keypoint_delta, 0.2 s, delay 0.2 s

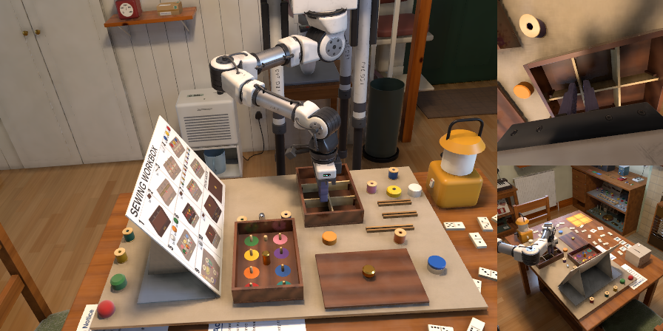R 140 719 896, 0 100 0, -1 0 100, 14. Base. Camera 789, -5 56 83, 100 9 0

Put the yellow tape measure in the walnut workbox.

R546473508490499470512499533
